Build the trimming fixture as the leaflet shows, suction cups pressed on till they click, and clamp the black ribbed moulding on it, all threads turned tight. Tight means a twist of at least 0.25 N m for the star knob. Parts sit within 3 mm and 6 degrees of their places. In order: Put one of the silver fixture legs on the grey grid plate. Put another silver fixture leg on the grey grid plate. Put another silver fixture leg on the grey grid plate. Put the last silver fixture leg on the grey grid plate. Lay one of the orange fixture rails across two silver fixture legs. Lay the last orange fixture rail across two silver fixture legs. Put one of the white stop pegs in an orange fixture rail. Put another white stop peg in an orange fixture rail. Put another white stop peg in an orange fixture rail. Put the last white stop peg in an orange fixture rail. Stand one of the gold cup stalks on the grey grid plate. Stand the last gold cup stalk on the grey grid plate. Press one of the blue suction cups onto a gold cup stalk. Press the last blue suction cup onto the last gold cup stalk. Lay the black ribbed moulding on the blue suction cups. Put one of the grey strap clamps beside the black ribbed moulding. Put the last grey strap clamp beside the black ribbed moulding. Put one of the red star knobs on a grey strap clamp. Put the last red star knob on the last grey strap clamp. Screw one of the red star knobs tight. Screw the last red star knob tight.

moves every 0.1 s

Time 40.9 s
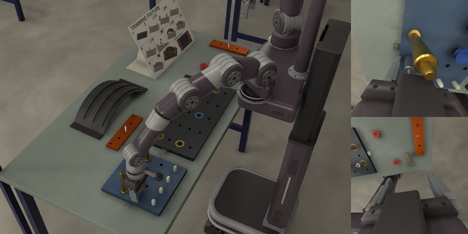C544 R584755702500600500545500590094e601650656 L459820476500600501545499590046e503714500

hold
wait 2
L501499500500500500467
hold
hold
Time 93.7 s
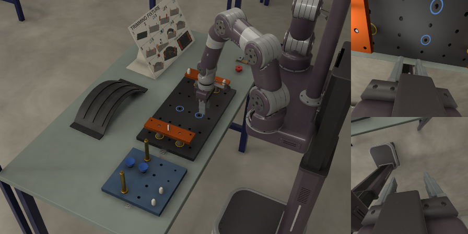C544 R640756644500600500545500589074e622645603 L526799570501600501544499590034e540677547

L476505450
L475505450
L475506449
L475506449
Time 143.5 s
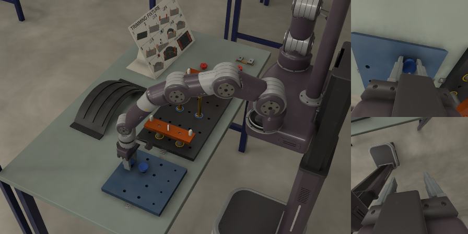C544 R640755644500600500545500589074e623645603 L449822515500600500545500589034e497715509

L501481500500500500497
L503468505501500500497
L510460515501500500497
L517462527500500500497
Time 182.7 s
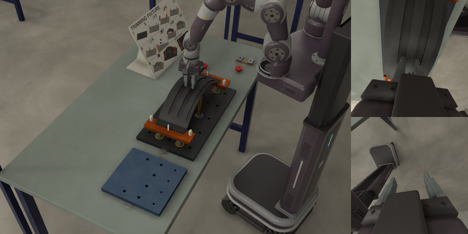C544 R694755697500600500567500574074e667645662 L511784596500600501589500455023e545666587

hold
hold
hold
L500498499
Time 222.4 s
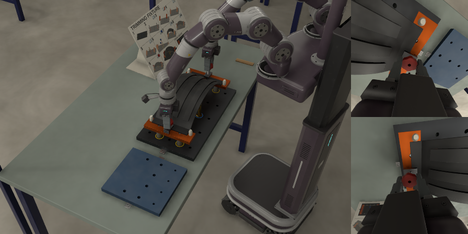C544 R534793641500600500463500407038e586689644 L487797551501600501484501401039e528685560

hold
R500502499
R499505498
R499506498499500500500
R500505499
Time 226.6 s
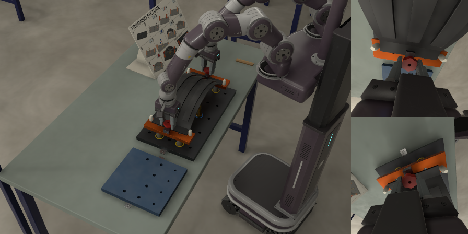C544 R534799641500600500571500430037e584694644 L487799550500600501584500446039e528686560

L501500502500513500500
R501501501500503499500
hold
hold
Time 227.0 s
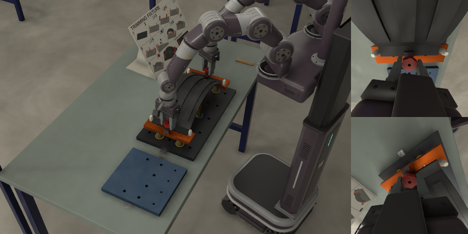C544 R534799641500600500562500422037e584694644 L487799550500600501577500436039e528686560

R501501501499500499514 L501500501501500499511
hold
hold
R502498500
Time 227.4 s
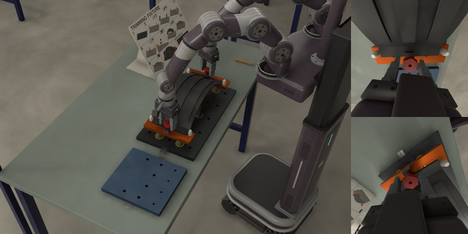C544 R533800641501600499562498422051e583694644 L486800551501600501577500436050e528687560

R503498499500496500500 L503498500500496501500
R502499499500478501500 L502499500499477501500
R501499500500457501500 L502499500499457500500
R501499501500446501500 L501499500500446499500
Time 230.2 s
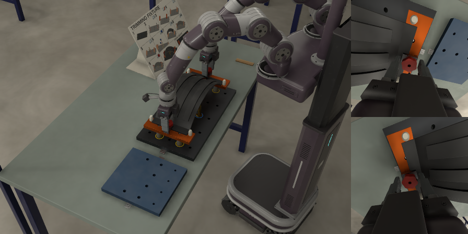C544 R534799641501600500453500412043e584694644 L487800551501600501472501404045e528687560

L501498500500487500500
hold
R501499500499504500500 L501499500500504500500
R501499500500522500500 L501499500500522500500
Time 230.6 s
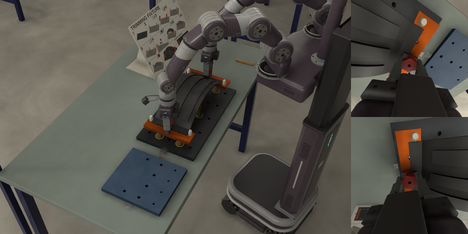C544 R534799641501600499462500407039e584694644 L487800551501600501482501402036e528687560

R501499500500543500500 L501499500501543501500
R501499500500554500500 L502499500501554501500
R501499500500556500500 L502499500501556501500
R501499500500556500500 L501499500501556500500
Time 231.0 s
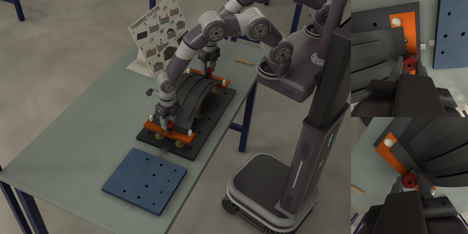C544 R534799641501600499412500453039e584694644 L487800551501600501424501436036e528687560

R501499500500556500500 L501499500501556500500
R501499500500556499500 L501499500501556500500
R501499500500556499500 L501499500501556500500
R501499500500556499500 L501499500501556500500
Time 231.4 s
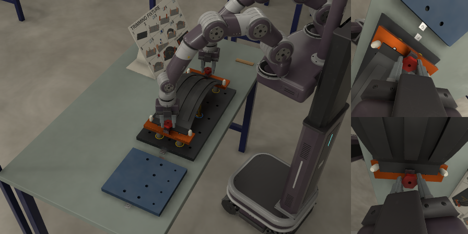C544 R534799641500600499405501531039e584694644 L487800551501600501401501511036e528687560

R501499500500556499500 L501499500501556500500
R501499500500556499500 L501499500500556500500
R501499500499556499500 L501499500500556500500
R501499500499556499500 L500499500500556500500
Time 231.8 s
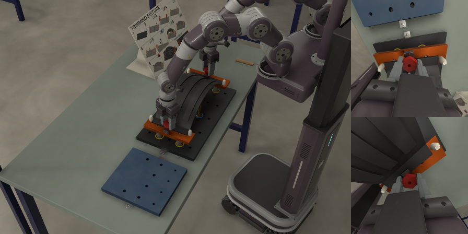C544 R534799641500600500448500585039e584694644 L487800550501600501431500572036e528687560

R501499500499556499500 L500499500501556500500
R501499500500556499500 L500499500501556500500
R500499500500556500500 L500499500500556500500
R500499500499556500500 L500499501500556500500
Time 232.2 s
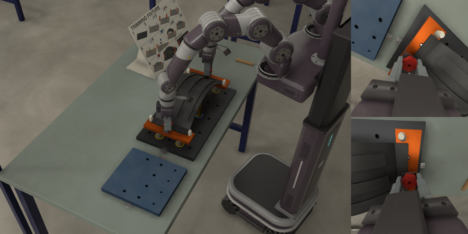C544 R534799641501600500535500594039e584694644 L487800550501600501514499599036e528687560

R501499501499556500500 L500499501500556500500
R501499500500556500500 L500499501501556500500
R500499500500556500500 L500499501501556500500
R501499501500556500500 L501499501501556500500
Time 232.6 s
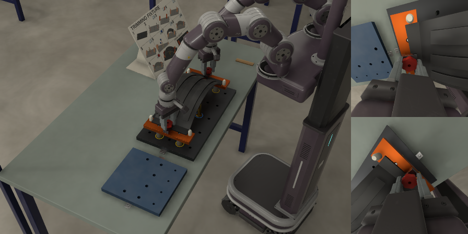C544 R534800641501600500592499540039e584694644 L487800550501600501581499558036e528687560

R501499501500556500500 L501499502501556501500
R501499501500556500500 L501499502501556500500
R501499500500556499500 L501499502501556500500
R501499500500556499500 L501499502501556500500
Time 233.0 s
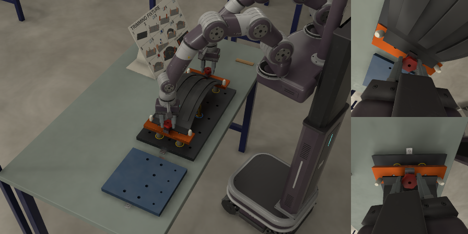C544 R534800641500600499596499471039e584694644 L487800550500600501600500492036e528687560

R501499500500552499500 L501499502501552500500
R501499500499533500500 L501499502501534499500
R501499500499513500500
hold
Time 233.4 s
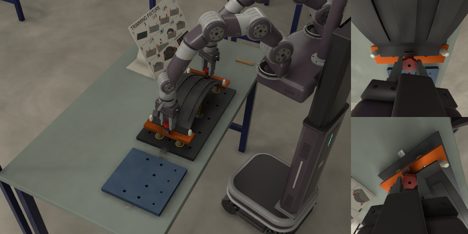C544 R534800641500600499563499422039e584694644 L487800550500600501577500436036e528687560

L502499501
R501499500500500500511 L502499501500500500514
hold
hold
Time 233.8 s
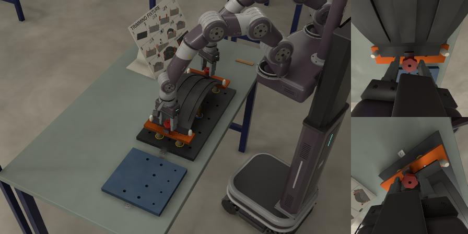C544 R533800641500600500562500422050e584694644 L487800551500600501577500436050e528687560

hold
R502499500499496500500 L502498500501496499500
R502499500500478500500 L502498500500477499500
R502499500500458500500 L501499500500457500500
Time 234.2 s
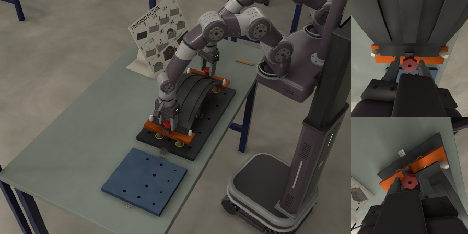C544 R534800641500600499572499430050e584694644 L487800551501600501584500447050e528687560

R502499500500446500500 L501499500499446500500
R502499500500444500500 L501499500499444500500
R501499500500444501500 L502499500499444500500
R501499500499444501500 L502499500500444500500
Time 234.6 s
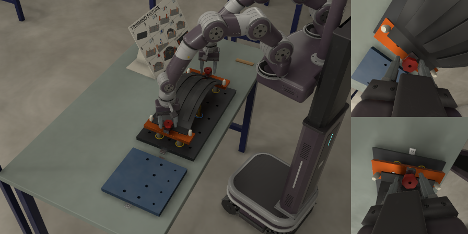C544 R534800641501600500600499501050e584694644 L487800551501600501598499522050e528687560

R502499501499444500500 L502499500500444500500
R502499501500444500500 L501499500500444500500
R501499500500444501500 L501499500499444499500
R501499500500444501500 L501498500499444499500
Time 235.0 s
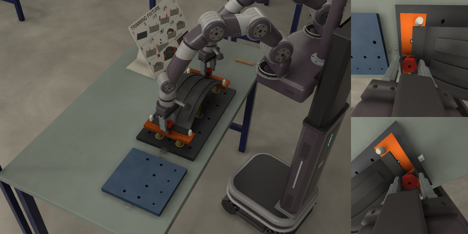C544 R534800641500600499568500573050e584694644 L487800550501600501551499586050e528687560

R501499500500444500500 L502498501499444500500
R502499500500444500500 L502499501500445500500
R502499500500444500500 L501499500500445500500
R502499500500444501500 L501499500500444500500
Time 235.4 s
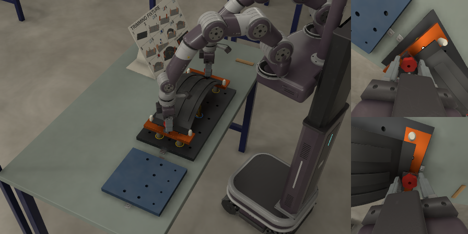C544 R534800641501600499494501600050e584694644 L487800551501600501474499597050e528687560

R501499500500445501500 L501499500499444500500
R501499500500445501500 L502499500499444500500
R501499500500444500500 L502498500499444500500
R502499500500444500500 L502498500500444500500
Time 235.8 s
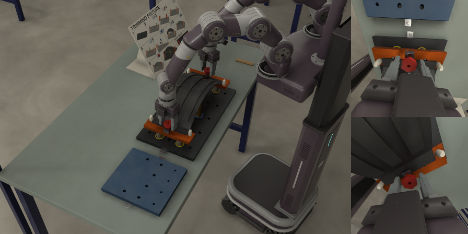C544 R534800641501600499424501565050e584694644 L487800551501600500412501548050e528687560

R502499500500444501500 L501499500500444500500
R501499500500444501500 L501499500500444500500
R501499500500444501500 L501499500499444500500
R501499500500444500500 L501498500499444500500
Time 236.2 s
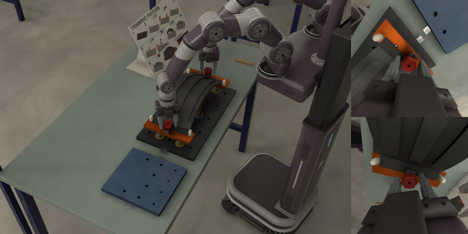C544 R534800641501600499400501491050e584694644 L487800550501600501405502470050e528687560

R502499501500444500500 L501499501499445500500
R502499500500444501500 L502499500499445500500
R502499500499444501500 L502499500499444500500
R501499500499448501477 L502498500500447500476
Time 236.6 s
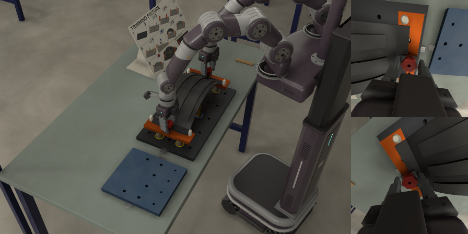C544 R534800641501600499438500421050e584694644 L487800550501600501455501410050e528687560

R501499501500467500500 L501498500500466500500
R501499500500487500500 L501499500
hold
R501499500500504501500 L501499500500504500500
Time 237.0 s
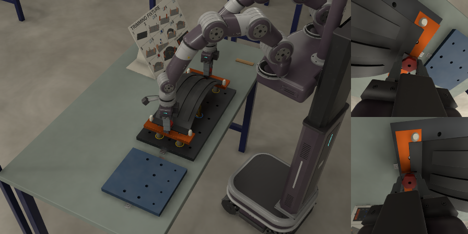C544 R534800641501600499464499407037e584694644 L487800551501600501484502401039e528687560

R501499500500523500500 L501499500500523500500
R501499500500543500500 L501499500500543501500
R501499500500554500500 L501499500501554501500
R501499500500556499500 L501499500501555501500
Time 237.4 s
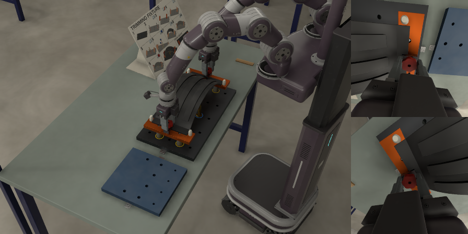C544 R534800641501600499423500436037e584694644 L487800551501600501438502422039e528687560

R501499500500556499500 L501499500501556501500
R501499500500556499500 L501499500501556500500
R501499500501556499500 L501499500501556500500
R501499500500556499500 L501499500501556501500
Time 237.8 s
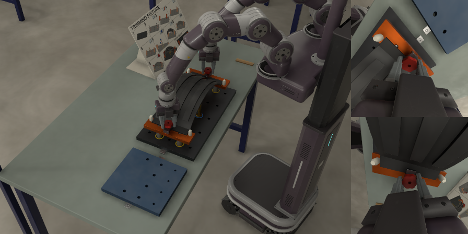C544 R534800641501600499400501501037e584694644 L487800551502600501402502480039e528687560

R501500500500556499500 L501499500501556501500
R501500500500556499500 L501499500501556500500
R501500500500556499500 L500499500501556500500
R501500500499556499500 L500499500501556501500
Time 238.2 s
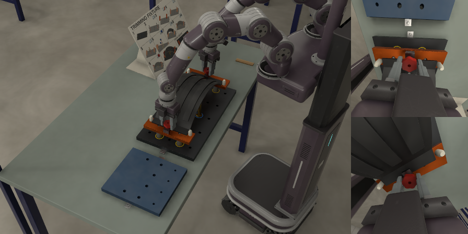C544 R534800641500600500439500580037e584694644 L487800550501600501424500565039e528687560

R501500500499556499500 L500499500501556501500
R501500500499556498500 L500499501500556501500
R501499500499556498500 L500499501501556500500
R501499500499556499500 L500499501501556500500
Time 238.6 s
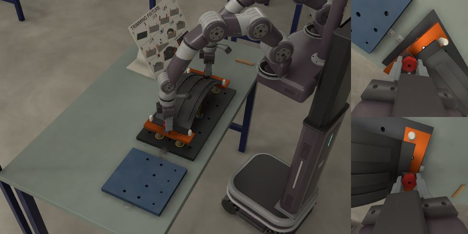C544 R534800641501600500515500599037e584694644 L487800550501600500494500600039e528687560

R501499500499556500500 L500499501501556500500
R501499500499556500500 L501499501501556501500
R501499500499556500500 L501499501501556500500
R501499500499556500500 L501499501501556500500
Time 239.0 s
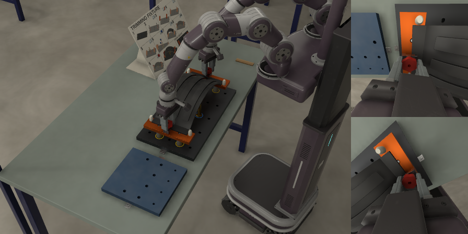C544 R534800641501600500582500558037e584694644 L487800550501600501568499573039e528687560

R501499500499556500500 L501499501501556500500
R501499500499556500500 L501499501501556500500
R501499500500556500500 L501499501501556500500
R501499500500556500500 L501499501501556500500
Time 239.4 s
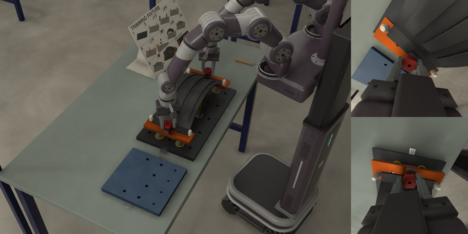C544 R534800641501600500598499481037e583694644 L487800550500600501600500501039e528687560

R501499500500556500500 L501499501501556499500
R501499500500552500500 L501499501500552499500
R501499500500534500500 L501499501500533500500
L501499501500513500500
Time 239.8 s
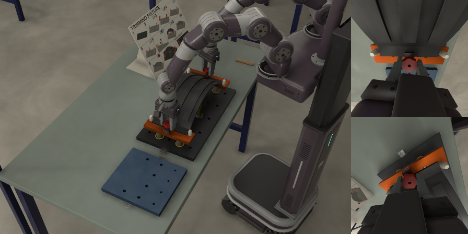C544 R534800641501600500564499423037e583694644 L487800550500600501579500438039e528687560

hold
hold
R501499500500500500514 L501499501500500500511
hold
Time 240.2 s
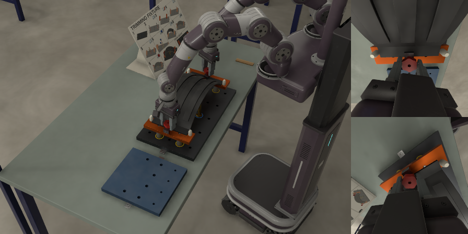C544 R534800641501600500562499422050e583694644 L487800550500600501577500436043e528687560

hold
hold
R502499500499496500500 L502498500500496500500
R502499500499477500500 L502498500500477500500
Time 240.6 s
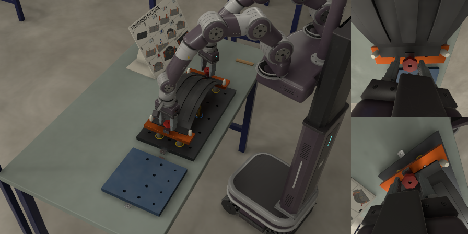C544 R534800641501600499564499423051e583694644 L487800551501600501578500438050e528687560

R502499501500457501500 L502499500500457500500
R502499501500447501500 L501499500500446500500
R501499500500445500500 L501499500499444499500
R501499500500444500500 L501499500499444499500
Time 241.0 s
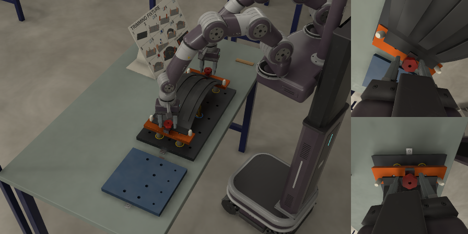C544 R534800641501600499598499481051e584694644 L487800551501600501600499502050e528687560

R501499500500444501500 L502499500499444500500
R502499500500444501500 L502499500500444500500
R502499500500444500500 L502498500500444500500
R502499500500444500500 L501498500499444500500
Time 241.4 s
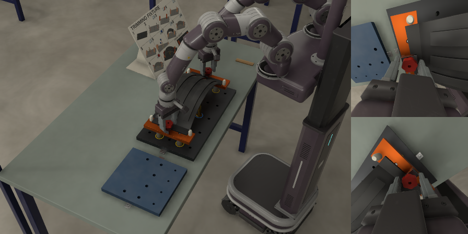C544 R534800641501600499582500558051e584694644 L487800550501600501568499574050e528687560

R501499500499444500500 L501499500499444500500
R501499500499444500500 L501499501500444500500
R501499500500444501500 L502499500500444500500
R502499500500444501500 L502499500500444500500
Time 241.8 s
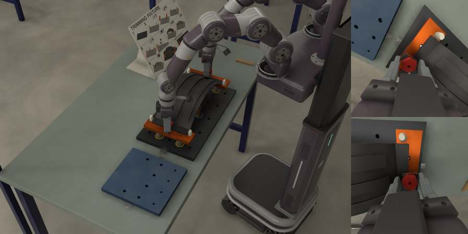C544 R534800641501600499515501599051e584694644 L487800551501600501494499600050e528687560

R502499500500444501500 L502499500500444500500
R501499500500444500500 L501498500500444499500
R501499500500444500500 L501498500499445499500
R501499500500444501500 L501499500499445500500
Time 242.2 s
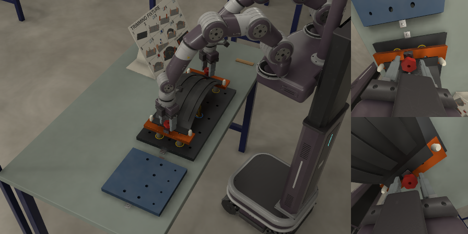C544 R534800641501600499447501585051e583695644 L487800550501600501430500572050e528687560

R502499501500445501500 L502499501499444500500
R502499501500445501500 L502499500500444500500
R502499500500444501500 L501499500500444500500
R501499500500444500500 L501499500499444500500
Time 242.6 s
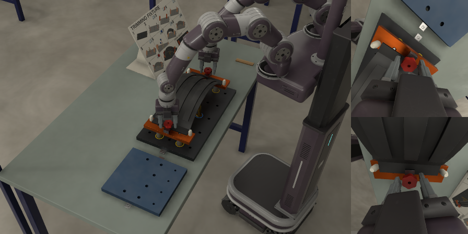C544 R534800641501600499401501511051e584694644 L487800551502600501401502490050e528687560

R501499500500444500500 L501498500499444500500
R501499500500444501500 L501498500499444500500
R502499500500444501500 L502499500499444500500
R502499500500444501500 L502499500499444500500
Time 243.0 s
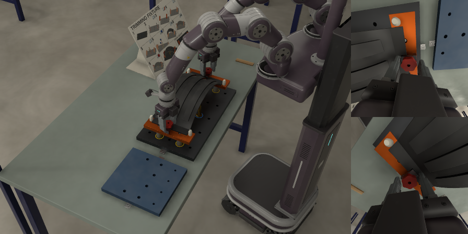C544 R534800641501600499417500444051e584694644 L486800550502600501431502428050e528687560

R501499500499448500476 L502499501500448500477
R501499500499467500500 L501499501500467500500
R501499500500487501500 L501499500500487500500
hold
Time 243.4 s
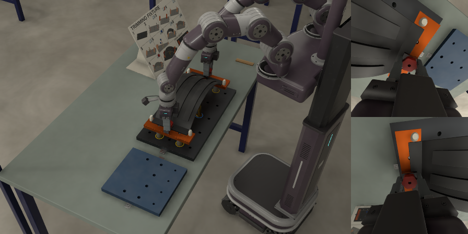C544 R534800641501600499464500407039e584694644 L487800551501600502484502401037e528687560

R501499500500504500500 L501499500500504500500
R501499500500523500500 L501499500500523501500
R501499500500543500500 L501499500500543501500
R501499500500554500500 L501499500500554501500
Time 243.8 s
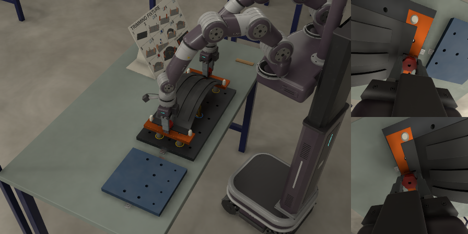C544 R534800641501600499437500422039e584694644 L487800551501600501455502411036e528687560

R501499500500556500500 L501499500501556500500
R501499500500556499500 L501499500501556500500
R501499500500555499500 L501499499501556501500
R501499500500556499500 L501499500501556501500
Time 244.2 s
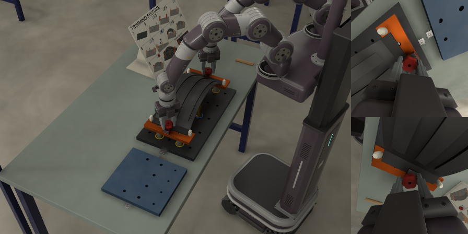C544 R534800641500600499400500491039e584694644 L487800551501600501404502471036e528687560

R501499500500556499500 L501499500501556501500
R501499500500556499500 L501499500500556501500
R501499500500556499500 L501499500501556500500
R501499500499556499500 L500499500501556500500
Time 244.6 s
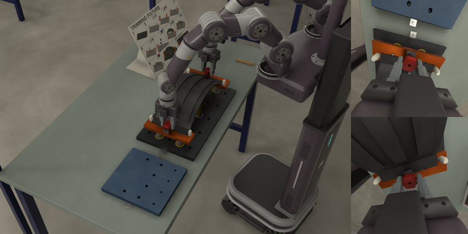C544 R534800641500600500425500566039e584694644 L487800551501600501413501549036e528687560

R501499500499556499500 L500499500501556500500
R501499500499556499500 L500499500500556501500
R501499500499556499500 L500499500500555501500
R501499500499556499500 L500499500501556500500
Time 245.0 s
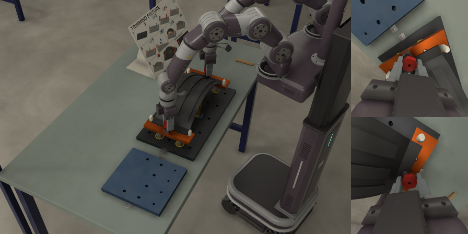C544 R534800641500600500495500600039e584694644 L487800550501600500474500597036e528687560

R501499500499556499500 L500499500501556500500
R501499500499556500500 L500499501501556500500
R501499500499556500500 L500499501500556501500
R501499500500556500500 L500499501501556501500
